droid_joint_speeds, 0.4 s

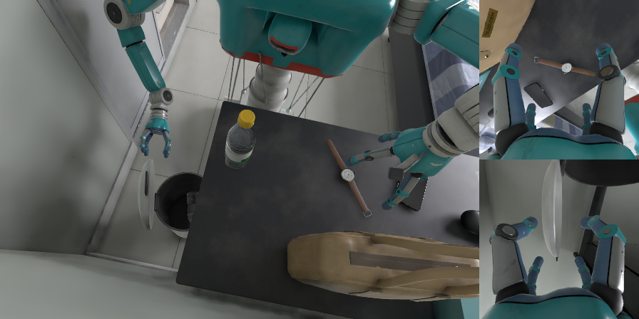R joints 3 56 -56 92 -90 -44 90, 400 -372 510, 96 16 -24, 1 81 58, 86, tips 0 -49 123, 49 0 123, 0 50 123, -49 0 123. L joints 100 58 -65 92 -76 103 -32, 499 214 930, -1 0 -100, 0 -100 0, 126, tips 0 73 123, 73 0 123, 0 -73 123, -73 0 123. Torso joints 263. Camera 732 -90 1348, -41 3 -91, -18 98 11

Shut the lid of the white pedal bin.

[0.26, -0.12, 0.00, -0.35, -0.05, 0.16, 0.21, 0.32, 0.000, 0.000, 0.000, 0.000, 0.000, 0.000, 0.000, 0.000, 0.000, 0.000, 0.000, 0.000, 0.00, 0.00, 0.00, 0.00, 0.00, 0.00, 0.00, 0.00, 0.000, 0.000, 0.000, 0.000, 0.000, 0.000, 0.000, 0.000, 0.000, 0.000, 0.000, 0.000, 0.000]
